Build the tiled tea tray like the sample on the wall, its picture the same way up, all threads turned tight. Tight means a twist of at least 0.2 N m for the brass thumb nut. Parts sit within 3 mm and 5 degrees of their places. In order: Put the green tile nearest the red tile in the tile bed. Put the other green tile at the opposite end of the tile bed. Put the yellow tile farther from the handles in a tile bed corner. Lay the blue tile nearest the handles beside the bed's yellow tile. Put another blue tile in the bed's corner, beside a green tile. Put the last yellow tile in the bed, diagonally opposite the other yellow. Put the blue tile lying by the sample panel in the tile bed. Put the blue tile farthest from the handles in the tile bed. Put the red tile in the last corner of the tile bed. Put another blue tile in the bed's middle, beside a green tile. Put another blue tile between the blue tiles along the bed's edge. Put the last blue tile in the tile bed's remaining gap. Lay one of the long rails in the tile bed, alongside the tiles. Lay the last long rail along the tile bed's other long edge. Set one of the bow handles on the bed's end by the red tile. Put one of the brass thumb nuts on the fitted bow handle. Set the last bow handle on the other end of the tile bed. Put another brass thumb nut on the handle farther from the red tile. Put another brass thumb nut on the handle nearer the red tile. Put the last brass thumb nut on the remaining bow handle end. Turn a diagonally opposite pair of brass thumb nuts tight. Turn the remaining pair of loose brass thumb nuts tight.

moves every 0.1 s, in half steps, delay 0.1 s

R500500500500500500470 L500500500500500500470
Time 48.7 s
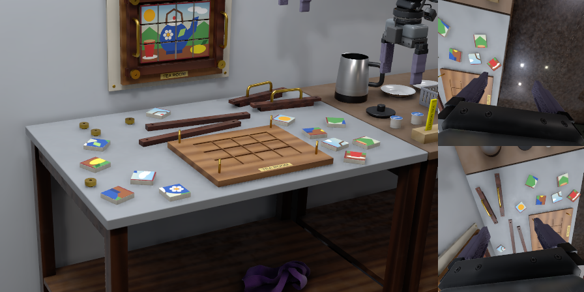C521 R559595761500600500549500413094e637549805 L615616666500600500550500413094e698550702

R511508495500492500500 L498494511500498500500
R527520487500478500500 L494482531500496500500
R554538473500454500500 L489484563500492500500
R585552458500428500500 L481492594500488500500
R602554448500412500500 L480498617500486500500
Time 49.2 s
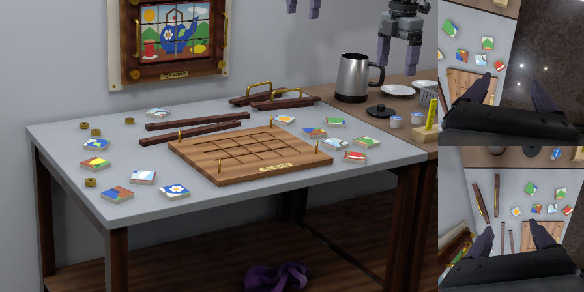C521 R567601757500600500570500429069e641550806 L613613676500600500554500416076e699550704

R609548446500406500500 L477500624500484500500
R596538453500418500500 L479502608500486500500
R572532464499438498500 L484502580500490500500
R542532477499462498500 L489510548
R518536491 L493522519501498502500
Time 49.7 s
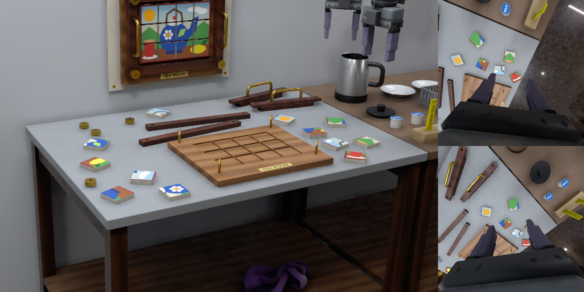C521 R592612744500600500600500494064e652552810 L608613704500600499563499423064e698550710

R502530499498498501500 L498522504
hold
R500502500
hold
hold
R500502500 L500504500
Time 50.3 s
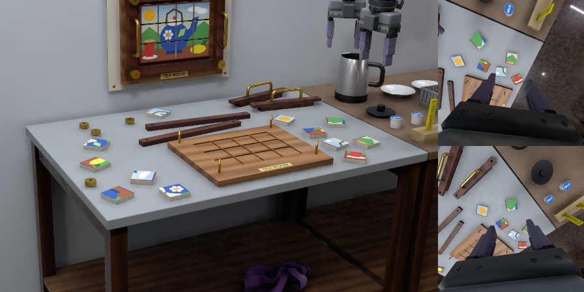C521 R593617744500600500600500497064e651552811 L608617705500600500564500423064e698550711

R500510500e499510498 L500512500e500510500
R500522500e499524498 L500522500e499524498
R498532501e501534497 L502532499e499534498
R500540500e502538499 L502540499e498538501
R500550500e497540499 L500548500e498540501
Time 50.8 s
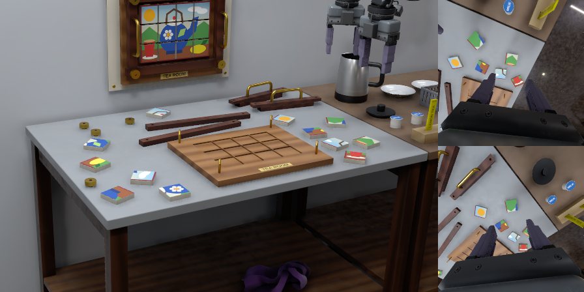C521 R593623744500600500600500497064e651557811 L608623705500600500564500423064e698554711

R501552502e496540501 L498550501e497540499
R500544500e499540498 L500544500e497540499
R500540500e502540499 L500540500e500540500
R500536500e502540499 L501536502e500540500
R500538500e501540497 L500538500e499540498
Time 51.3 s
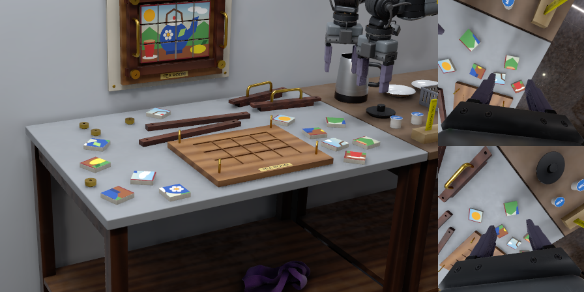C521 R593635744500600500600500497064e651568811 L608634705500600500564500423064e697566711

R500538500e501540497 L500538500e499540498
R500540500e500540500 L501540497e499540498
R500540500e500540500 L500540500e498540501
R500540500e502540499 L500540500e498540501
R500540500e501540497 L498540501e499540498
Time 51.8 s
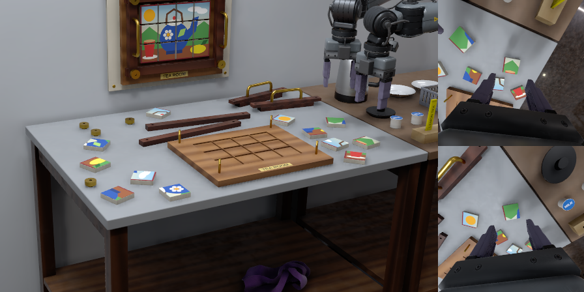C521 R593647744500600500600500496064e651579811 L608646705500600500564500423064e697577711

R500540500e499540498 L500540500e499540498
R500538500e499540498 L500538500e500540500
R501540502e500540500 L501540502e500540500
R500538500e502540499 L500538500e500540500
R500538500e502540499 L500538500e499540498
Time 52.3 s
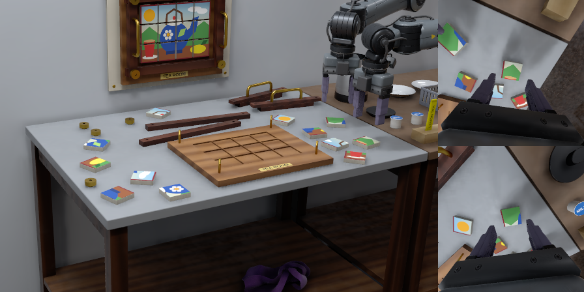C521 R593656744500600500600500496064e651590811 L608656705500600500564500423064e697588711

R500538500e501540497 L500538500e499540498
R500538500e501540497 L500538500e500540500
R500532500e503540498 L500532500e500540500
R500522500e503534498 L500522500e501534497
R500510500e502518499 Le501518497
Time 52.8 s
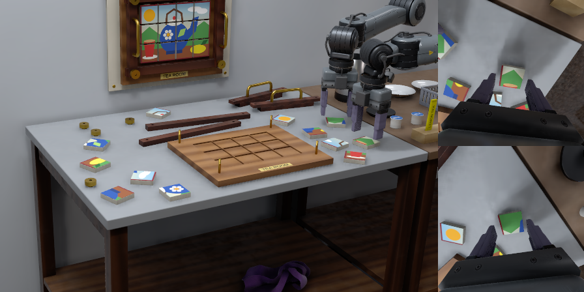C521 R593667744500600500600500496064e651601811 L608667705500600500564500423064e697599711

hold
hold
hold
R500502500 L500502500
R500502500
R500508500 L500508500
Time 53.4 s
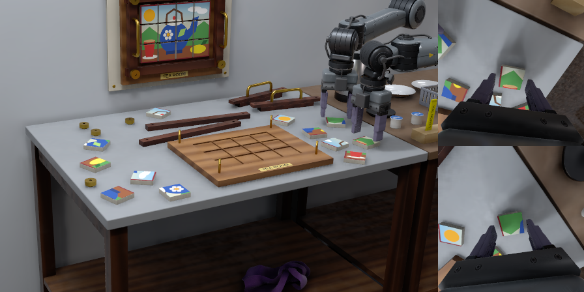C521 R593668744500600500600500496064e651603811 L608668705500600500564500423064e698601711

R503516501502500499500 L502516499501500497500
R503522501 L502522499
R500522500 L500522500
R500514500 L501516502
R500506500
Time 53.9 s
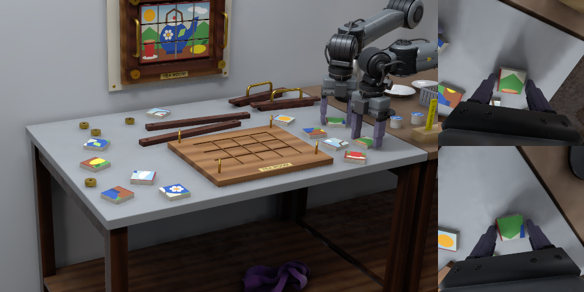C521 R593672744500600501600500496064e650603811 L608672705501600500564500423064e696601712

hold
R500500500500500500460 L499502498500500500460
R500500500500500500460 L500502500500500500460
R500500500500500500460 L500500500500500500460
L502500499500500500460
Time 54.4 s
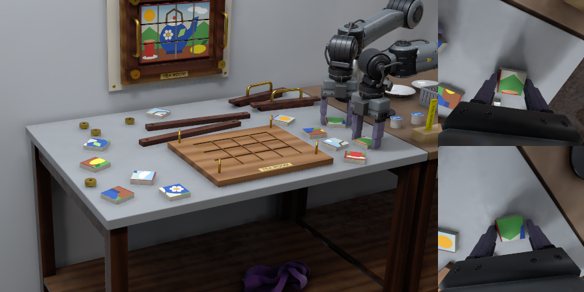C521 R593673744500600501600500496063e650603811 L608673705501600500564500423053e696601712

R500500500500500500460 L502500499500500500490
R500500500500500500490 L500500500500500500490
R500500500500500500490 L500500500500500500490
R500488500500500500490 L500488500
R500468500 L500470500
R500446500 L498446501
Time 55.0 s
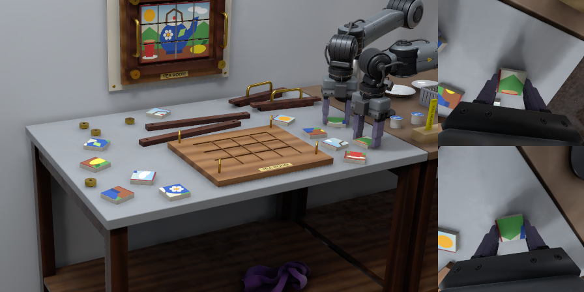C521 R593673744500600501600500496052e650603811 L608673705501600500564500423053e697601712

R500428500 L498426501
R499430498 L499428498
R499446498 L501446497
R500470500 L500470500
L498488501
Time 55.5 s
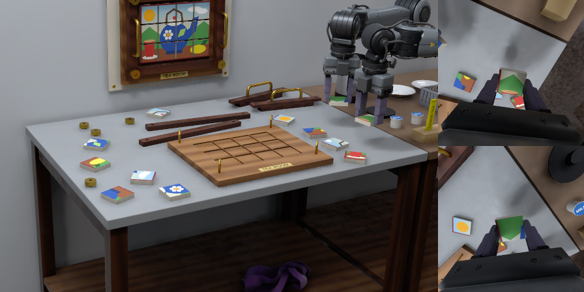C521 R593657744500600500600500496052e654603808 L608657705500600500564500423053e698601709

R500498500
hold
hold
hold
hold
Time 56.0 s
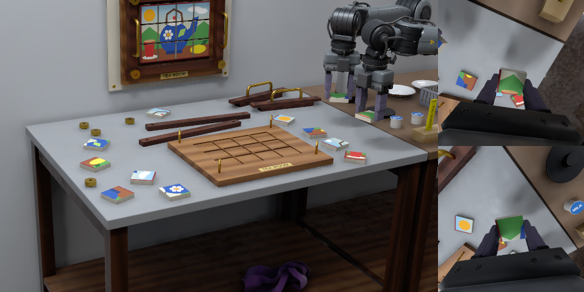C521 R593654744500600501600500496052e655603808 L608654705501600500564500423053e698601709

B504503496
B510507490
B516511483
B522515478
B527519472
B533523466
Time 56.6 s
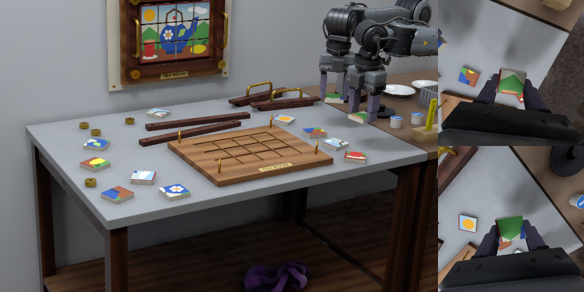C521 R589654742500600500600500492052e653603803 L602654702501600500560500420053e692601702

B538526461
B543529457
B547531453
B550533450
B552535447
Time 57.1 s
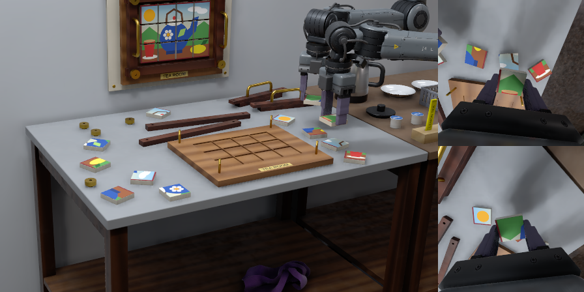C521 R575654736500600500598500478052e646603786 L583654696501600500549500413053e669601681

B555537444
B558538442
B559538441
B559538440
B559538440
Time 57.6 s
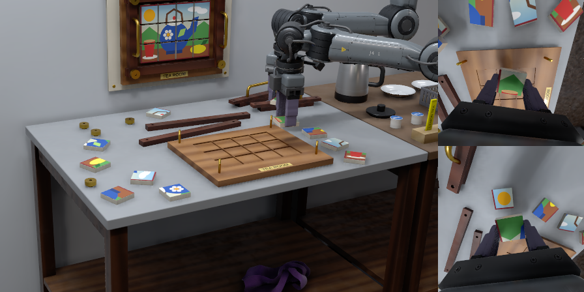C521 R550654731500600500590500456052e632603765 L548654690501600500527500404053e632601657

B558538441
B557537443
B554536445
B552535447
B549532451
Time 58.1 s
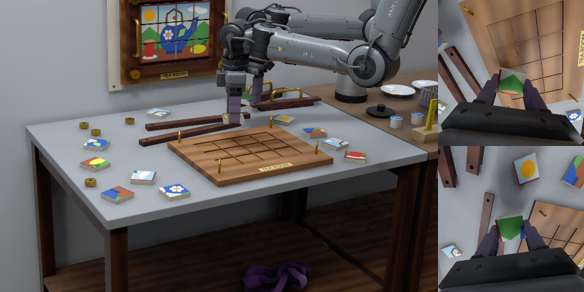C521 R528654732500600500579500439052e614603747 L518654692501600500507500400053e589601642

R501500502 B545530455
B540527459
B535524464
B530521469
B524517475
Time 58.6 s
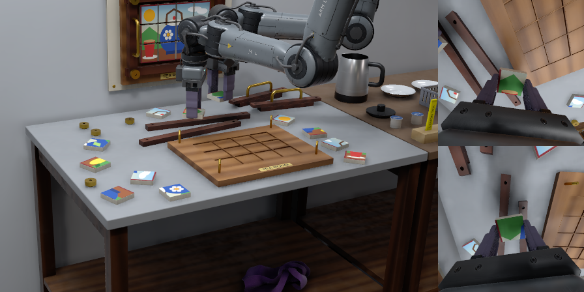C521 R508654737500600500566500425052e597603737 L491654699501600500488500401053e555601637

B519513480
B513509486
B507505493
hold
hold
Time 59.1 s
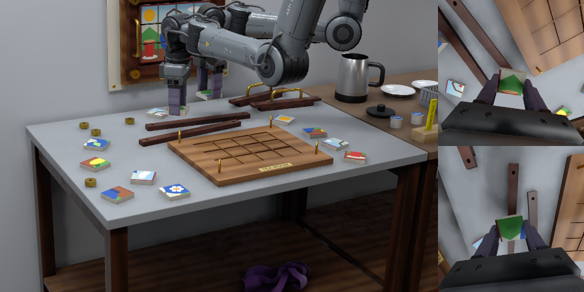C521 R501654740500600500561500421052e590603733 L481654703501600500481500402053e542601637

hold
hold
hold
L506500494500486500500
L513502484500468500500
